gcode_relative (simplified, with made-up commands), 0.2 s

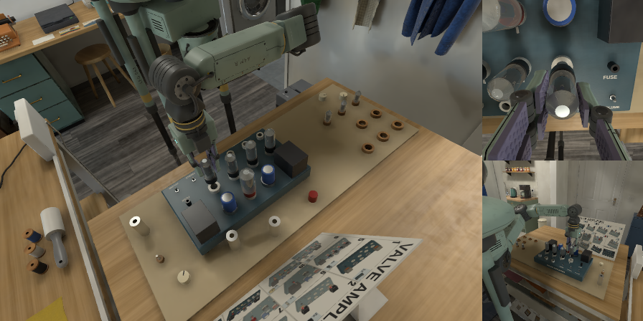R 552 -287 168, 0 0 -100, -21 -98 0, 28. Base. Camera 925 -459 655, -50 38 -77, 71 70 -12

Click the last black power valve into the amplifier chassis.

G91 G1 X0.0 Y-0.1 Z-0.8 A0.1 B0.0 C-0.1 S18.6
